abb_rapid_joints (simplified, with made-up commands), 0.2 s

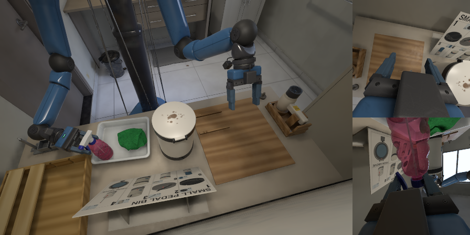R joints 18 19 55 77 -87 74, 569 -145 945, 28 93 -23, -96 29 0, 60. L joints 34 20 109 16 -97 -22, 562 474 1112, 57 6 -82, 11 -99 0, 80. Torso joints 786. Base. Camera 891 220 1560, -56 2 -83, 10 99 -5
T_ROB_R: MoveAbsJ [17.9,18.9,55.0,77.1,-87.3,74.1], v10, fine, tool0;
T_ROB_R: g_MoveTo 60.3;
T_ROB_L: MoveAbsJ [34.5,20.4,108.7,15.7,-97.2,-21.8], v10, fine, tool0;
T_ROB_L: g_MoveTo 80.2;
Set_torso [786.4];
Set_base [0.0,0.0,0.0];

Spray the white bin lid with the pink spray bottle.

T_ROB_R: MoveAbsJ [17.9,17.5,60.4,76.9,-88.2,77.8], v150, fine, tool0;
T_ROB_R: g_MoveTo 58.7;
T_ROB_L: MoveAbsJ [34.5,20.4,108.8,15.8,-97.2,-21.8], v10, fine, tool0;
Set_base [0.0,0.1,0.0];
